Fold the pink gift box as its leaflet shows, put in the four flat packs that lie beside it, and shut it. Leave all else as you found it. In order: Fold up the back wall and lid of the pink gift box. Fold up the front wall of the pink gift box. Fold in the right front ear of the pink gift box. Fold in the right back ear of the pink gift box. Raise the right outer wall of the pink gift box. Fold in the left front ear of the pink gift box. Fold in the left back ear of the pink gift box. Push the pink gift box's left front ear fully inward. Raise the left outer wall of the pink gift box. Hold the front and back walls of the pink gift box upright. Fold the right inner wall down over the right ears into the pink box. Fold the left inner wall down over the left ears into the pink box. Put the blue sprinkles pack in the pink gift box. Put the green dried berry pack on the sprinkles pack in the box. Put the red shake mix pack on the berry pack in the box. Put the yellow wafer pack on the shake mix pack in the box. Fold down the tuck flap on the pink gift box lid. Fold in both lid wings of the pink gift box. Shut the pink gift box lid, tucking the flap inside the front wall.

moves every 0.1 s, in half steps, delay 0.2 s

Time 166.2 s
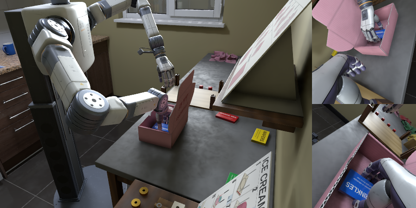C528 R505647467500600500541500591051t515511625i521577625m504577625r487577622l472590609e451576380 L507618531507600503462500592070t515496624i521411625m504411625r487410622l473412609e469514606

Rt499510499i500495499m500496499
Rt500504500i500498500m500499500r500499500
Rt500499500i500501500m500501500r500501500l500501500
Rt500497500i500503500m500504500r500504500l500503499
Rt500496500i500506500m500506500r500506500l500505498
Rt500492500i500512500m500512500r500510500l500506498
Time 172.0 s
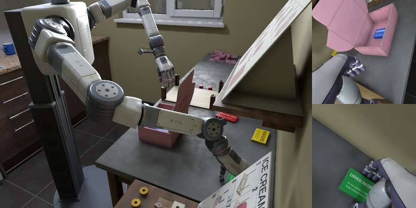C528 R562647381500600500586500449070t515504625i521589626m504589625r488590622l472591609e462572387 L507618531507600503462500592070t515496624i521411625m504411625r487410622l473412609e469514606

Rt500504500i500496500m500495500r500496500l500495500
R498504500t500504500i500496500m500495500r500496500l500496500
Rt500504500i500496500m500495500r500496500l500497500
Rt500504500i500496500m500495500r500495500l500496500
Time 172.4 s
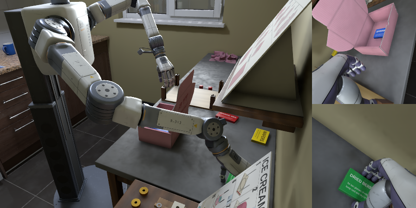C528 R562647381500600500586499449062t515508625i521585626m504586625r488586622l472585609e462572387 L507618531507600503462500592070t515496624i521411625m504411625r487410622l473412609e469514606

Rt500504500i500495500m500495500r500495500l500496500
Rt500504500i500495500m500495500r500495500
Rt500504500i500495500m500495500r500495500l500496500
Rt500499500i500495500m500499500r500499500
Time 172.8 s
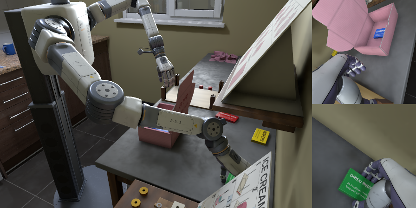C528 R562647381500600500586500449055t515511625i521581626m504581625r488580622l472580610e462572387 L507618531507600503462500592070t515496624i521411625m504411625r487410622l473412609e469514606

Rt500501500i500499500r500499499
Rt500507500i500498500m500499500
Rt500513499i500496499m500498499r500498500
Rt501515498i500494499m500497499
Rr500498500
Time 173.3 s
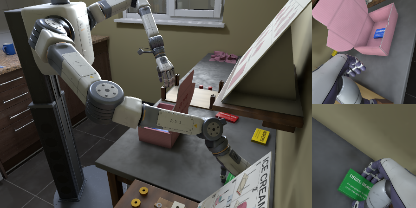C528 R562647381500600500586500449053t515511625i521579626m504579625r488578621l472576610e462572387 L507618531507600503462500592070t515496624i521411625m504411625r487410622l473412609e469514606

Rt500514498i500492499m500495499r500497499l500498500
hold
hold
R500480498
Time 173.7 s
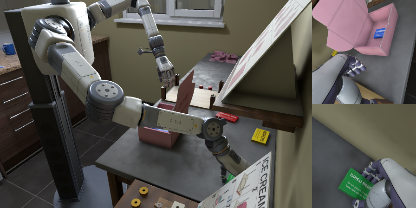C528 R562647381500600500586500449050t516513624i521579625m504578625r488578621l472575610e462572387 L507618531507600503462500592070t515496624i521411625m504411625r487410622l473412609e469514606

R500460498
R500462500
R498484502
R500496500
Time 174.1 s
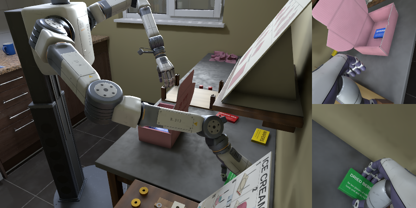C528 R562643381500600500586500449050t516513624i521578625m504578625r488578621l472574610e461570385 L507619531507600503462500592070t515496624i521411625m504411625r487410622l473412609e469514606

hold
hold
R458488506500484500500
R417476513500470500500e419470421
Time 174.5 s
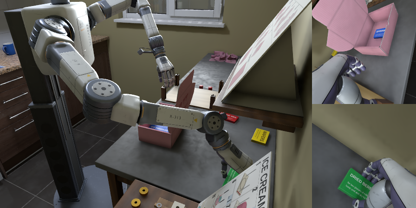C528 R562642381500600500586500449050t516513624i521578625m504578625r488578621l472574610e461570385 L507618531507600503462500592070t515496624i521411625m504411625r487410622l473412609e469514606

R389470513500462500500e399456410
R387470517502460500500t498513499r500498500
R389472517502460502500
R394472518500460502500
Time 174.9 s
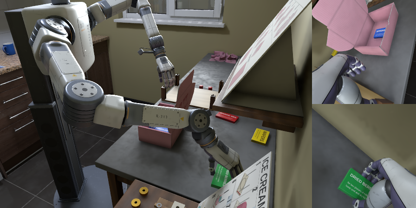C528 R546637383500600499595499467050t516513624i521578625m504578625r488578621l472574610e443563370 L507618531507600503462500593070t515496624i521411625m504411625r487410622l473412609e469514605

R394472524500460502500
R394472532502460500500
R397472540502462500500
R400472546502462502500
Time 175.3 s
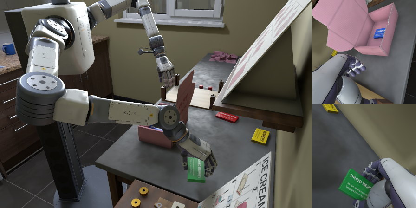C528 R525631388500600499600500494050t514513624i521578625m504578625r488578621l472574610e426552360 L507619531507600502462500592070t515496624i521411625m504411625r487410622l473412609e469514606

R403472551500464502500t501514499
R405472555500464502500
R407472556500462502500
R414474560502460502500
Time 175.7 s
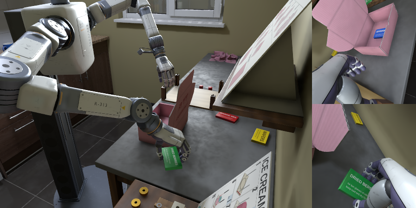C528 R507626396501600500599500517050t514513624i521578625m504578625r488578621l472574610e416544358 L507618531507600503462500592070t515496624i521411625m504411625r487410622l473412609e469514606

R428476570502460500500
R442480582502462502500
R464484596500464502500
R486488605500464502500
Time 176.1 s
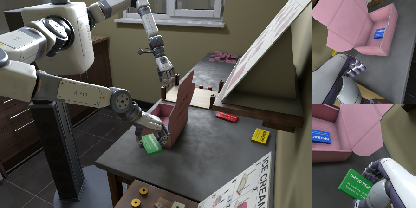C528 R489620410501600500589499545050t515513625i521578625m504578625r488578621l472574610e407535357 L507618531507600503462500592070t515496624i521411625m504411625r487410622l473412609e469514606

R510494608500464500500
R530500605500464500500
R540506605502466500500e597576524
R544508605502468500500
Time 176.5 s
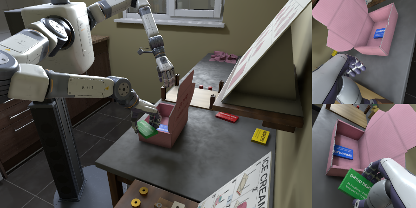C528 R487618431500600500575500566050t515513625i521578625m504578625r488578621l472574610e418546358 L507618531507600503462500592070t515496624i521411625m504411625r487410622l473412609e469514606

R544510603500468500500
R542514601500466500500
R538518591500464500500
R534526576500466500500
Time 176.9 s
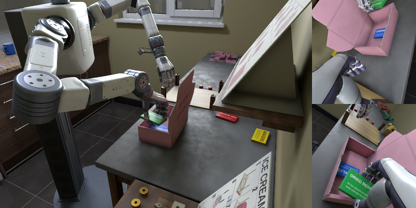C528 R496620451500600500558500582050t515513625i521578625m504578625r488578621l472574610e439560367 L507618531507600503462500592070t515496624i521411625m504411625r487410622l473412609e469514606

R526550553500476500500
R521572529
R512584512
R509578505
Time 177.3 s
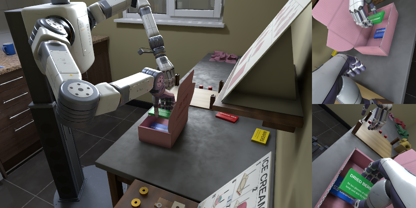C528 R502628465499600499540501592050t515513625i521578625m504578625r488578621l472574610e450569376 L507619531507600503462500592070t515496624i521411625m504411625r487410622l473412609e469514606

R504560501
R502542500
R500522500
hold
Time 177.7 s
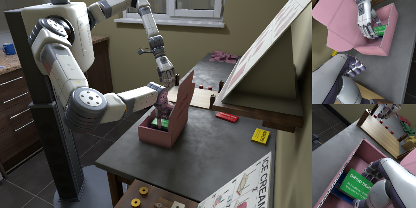C528 R504642466500600500540500592050t515513625i521578625m504578625r488578621l472574610e450575379 L507618531507600503462500592070t515496624i521411625m504411625r487410622l473412609e469514606

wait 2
Rt500510499i500495500m500497500
Rt500504500i500498500m500499500r500499500
Rt500499500i500501500m500501500r500501500l500501500
Rt500497500i500503500m500503500r500504500l500504500
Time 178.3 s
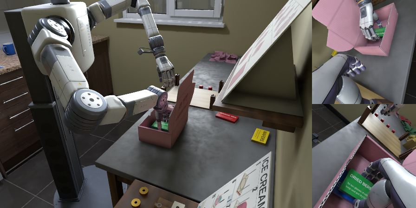C528 R504644466500600500540500592052t515511625i521579625m504579625r488578621l472575610e450575379 L507618531507600503462500592070t515496624i521411625m504411625r487410622l473412609e469514606

Rt500496500i500505500m500505500r500506500l500506500
Rt500492500i500510500m500509500r500510500l500514499
Ri500507500l500512499
Rt500496499
Rt500500499r500501500
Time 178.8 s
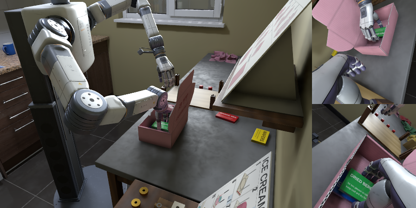C528 R504644466500600500540500591066t515505625i521587625m504586625r487587622l472586609e450575379 L507618531507600503462500592070t515496624i521411625m504411625r487410622l473412609e469514606

Rt500502500
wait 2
R500464500499502496500e502480490 L487500506e485518524
R498428500497506494500 L475500510e476532540
R490408498497508494500 L477500511e477526536
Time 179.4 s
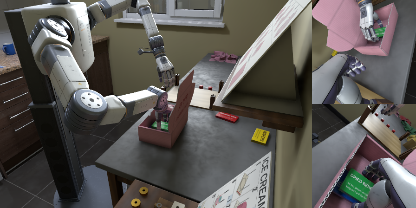C528 R504644466500600500540500591068t515505624i521588625m504588625r487589622l472590609e450575379 L507618531507600503462500592070t515496624i521411625m504411625r487410622l473412609e469514606

R477412495497506494500
R466418487497506494500
R463428483497506494500
R474454488
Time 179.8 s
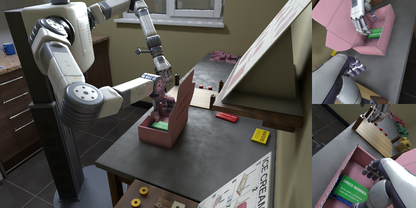C528 R501626466505600498545500590068t515505625i521588625m504588625r487589622l472590609e448566373 L504618533507600502462500592070t515496624i521411625m504411625r487410622l473412609e466518612

hold
hold
hold
hold
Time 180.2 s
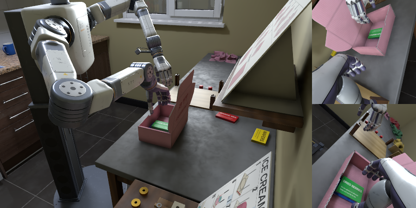C528 R497618464507600497547500588068t515505625i521588625m504588625r487589622l472590609e445564371 L504618533507600503462500592070t515496624i521411625m504411625r487410622l473412609e466518611

hold
R498500500
L498498498
hold
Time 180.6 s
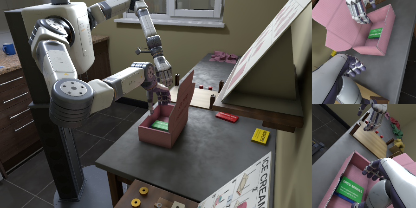C528 R497618464506600497547500588068t515505625i521588625m504588625r487589622l472590609e446564371 L504618533507600503462500592070t515496624i521411625m504411625r487410622l473412609e466518611

hold
hold
B500500498
B501502492
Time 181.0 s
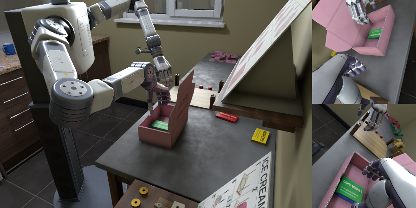C528 R497618464506600497547500588068t515505625i521588625m504588625r487589622l472590609e446564371 L504618532507600503462500592070t515496624i521411625m504411625r487410622l473412609e466518612

B502504484
B503506475
B504508467
B505511459
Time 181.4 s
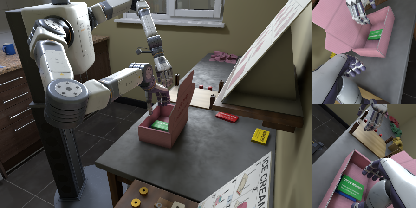C528 R496618460506600496550500586068t515505625i521588625m504588625r487589622l472590609e441564370 L506618529507600502466500594070t515496624i521411625m504411625r487410622l473412609e471518609

B506513451
B506515444
B506517438
B506520432
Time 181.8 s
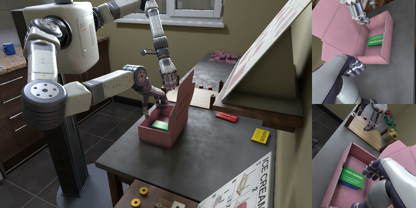C528 R492618451506600496562500578068t515505625i521588625m504588625r487589622l472590609e425564369 L511618517507600501479500598070t515496624i521411625m504411625r487410622l473412609e488518602

B505522427
B504524423
B503525421
B502526417
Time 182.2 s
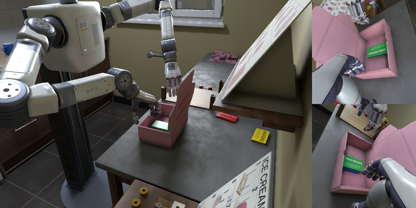C528 R482618440504600495577500564068t515505625i521588625m504588625r487589622l472590609e399564374 L515618500507600500501500600070t515496624i521411625m504411625r487410622l473412609e511518588

B501527416
B499527417
B497527416
B495526418
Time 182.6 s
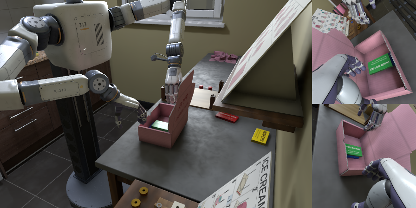C528 R467618431503600494590500543068t515505625i521588625m504588625r487589622l472590609e370564388 L514618481507600498525500597070t515496624i521411625m504411625r487410622l473412609e531518567

B494525419
B493523423
B492521426
B492519431
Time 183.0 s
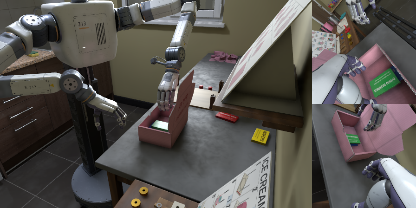C528 R448618428501600493598500520068t515505625i521588625m504588625r487589622l472590609e343564409 L505618466506600497548500588070t515496624i521411625m504411625r487410622l473412609e542518545

B492517437
B491514444
B492512449
B493510456
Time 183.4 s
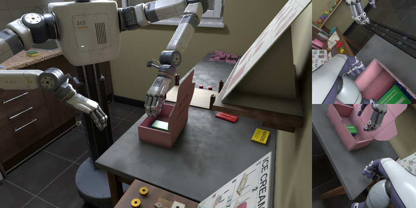C528 R430618429500600493600500501068t515505625i521588625m504588625r487589622l472590609e324564430 L494618456505600495563500577070t515496624i521411625m504411625r487410622l473412609e546518526

B494508464
B496506473
B497504482
B498502491
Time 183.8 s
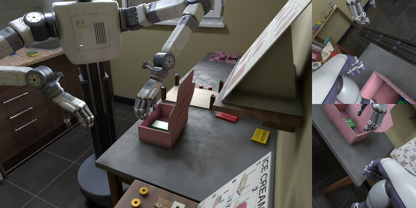C528 R420618432499600493599500490068t515505625i521588625m504588625r487589622l472590609e315564445 L486618451505600495572500570070t515496624i521411625m504411625r487410622l473412609e545518515

hold
hold
hold
L523496535e526516553
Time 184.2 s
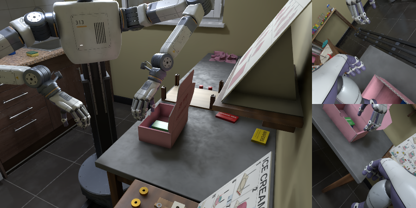C528 R418618432499600493599500488068t515505625i521588625m504588625r487589622l472590609e313564447 L485618450505600495573500569070t515496624i521411625m504411625r487410622l473412609e545518514

L545492572e549534612
L561490596e553552652
L561490596e538558658
L562492592e521564665
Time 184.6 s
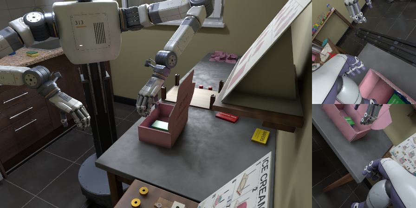C528 R418618432499600493599500488068t515505625i521588625m504588625r487589622l472590609e313564447 L492617461505600494573500569070t515496624i521411625m504411625r487410622l473412609e553524532

L562492586e502568663
L562492588e486560664
L564492589
L566492589e458536638
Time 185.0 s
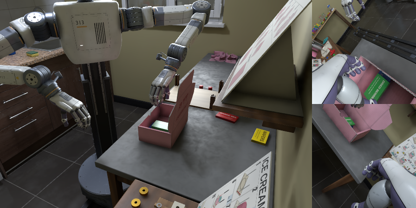C528 R418618432499600493599500488068t515505625i521588625m504588625r487589622l472590609e313564447 L505615480505600494573500569070t515496624i521411625m504411625r487410622l473412609e554537566

L568492587e450526625
L570494587e442520614
L569494585e439520602
L573492582e440518584
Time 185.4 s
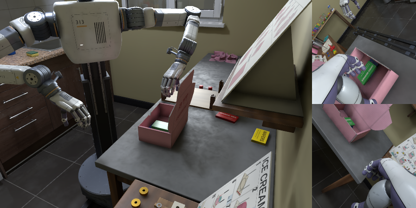C528 R418618432499600493599500488068t515505625i521588625m504588625r487589622l472590609e313563447 L517614496505600494573501569070t515496624i521411625m504411625r487410622l473412609e547542587

L576494577e445520567
L583496570
L591496555502498500500
L601498527504492501500
